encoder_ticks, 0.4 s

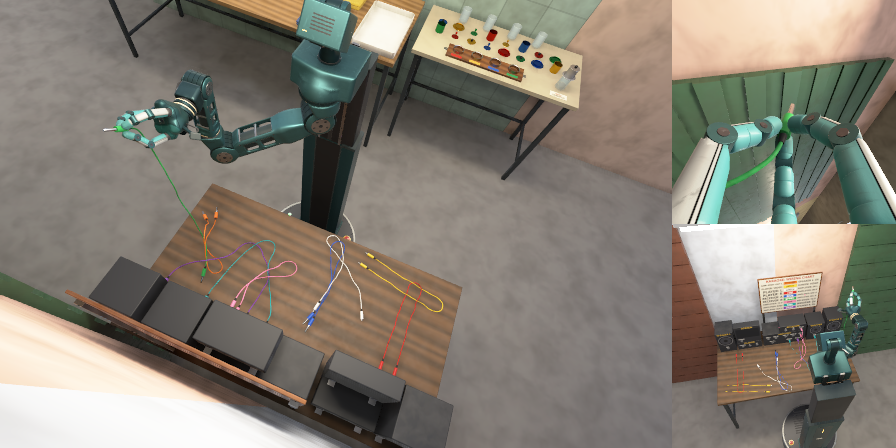R joints 56 61 121 63 -101 31, 507 -306 713, 88 -22 42, -47 -42 77, 8, tips 0 -11 151, 12 7 152, -10 6 151. Torso joints 687. Base. Camera 870 305 1374, -47 -10 -88, -39 91 11
2690,2746,3420,2763,900,2397,8,0,-11,151,12,7,152,-10,6,151,687,0,0,2048

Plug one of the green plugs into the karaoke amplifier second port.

2714,2868,3374,2797,958,2421,12,0,8,139,-15,-9,131,16,-9,131,687,0,0,2048
